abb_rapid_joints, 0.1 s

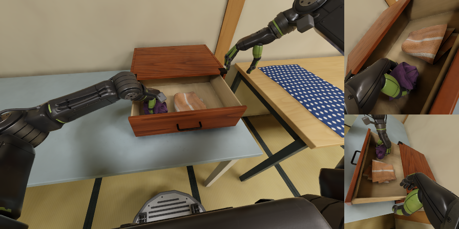R joints 111 61 -92 75 121 -81 -42, 514 -336 217, -1 0 -100, 51 86 0, 62, tips 15 8 124, 21 85 126, 4 85 125, -12 86 121, -27 84 111. L joints 77 28 -76 107 55 -75 47, 493 10 54, 0 0 -100, -86 51 0, 37, tips 20 -20 125, 21 -72 125, 4 -72 125, -13 -72 122, -27 -74 109. Torso joints 259. Base. Head -8 49. Camera 99 -12 464, 65 -9 -76, -14 -99 0
T_ROB_R: MoveAbsJ [111.2,60.7,-92.2,75.1,121.3,-81.5,-42.0], vmax, fine, tool0;
T_ROB_R: g_MoveTo 61.8;
T_ROB_R: Set_thumb [15.2,8.2,124.4];
T_ROB_R: Set_index [21.1,85.1,125.6];
T_ROB_R: Set_middle [4.2,85.0,125.4];
T_ROB_R: Set_ring [-12.3,85.8,121.3];
T_ROB_R: Set_little [-26.6,84.0,110.6];
T_ROB_L: MoveAbsJ [77.5,28.5,-76.1,107.0,54.8,-74.6,47.1], vmax, fine, tool0;
T_ROB_L: g_MoveTo 36.5;
T_ROB_L: Set_thumb [20.2,-20.2,124.6];
T_ROB_L: Set_index [21.2,-71.8,125.2];
T_ROB_L: Set_middle [4.0,-71.6,125.4];
T_ROB_L: Set_ring [-12.6,-71.8,121.7];
T_ROB_L: Set_little [-27.4,-74.1,109.0];
Set_torso [258.8];
Set_base [0.0,0.0,0.0];
Set_head [-8.0,49.1];

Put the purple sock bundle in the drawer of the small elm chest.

T_ROB_R: MoveAbsJ [111.2,60.7,-92.2,75.0,121.3,-81.4,-42.0], vmax, fine, tool0;
T_ROB_R: g_MoveTo 62.5;
T_ROB_R: Set_middle [4.3,85.0,125.4];
T_ROB_R: Set_ring [-12.2,85.9,121.1];
T_ROB_R: Set_little [-27.4,87.8,109.1];
T_ROB_L: MoveAbsJ [76.5,29.2,-76.5,108.2,53.9,-74.3,47.6], vmax, fine, tool0;
T_ROB_L: g_MoveTo 34.8;
T_ROB_L: Set_thumb [19.7,-21.3,124.2];
T_ROB_L: Set_index [21.2,-71.9,125.3];
T_ROB_L: Set_middle [4.1,-71.0,124.8];
T_ROB_L: Set_ring [-13.0,-71.9,122.3];
T_ROB_L: Set_little [-27.3,-74.0,109.0];
Set_base [0.0,-0.2,0.0];
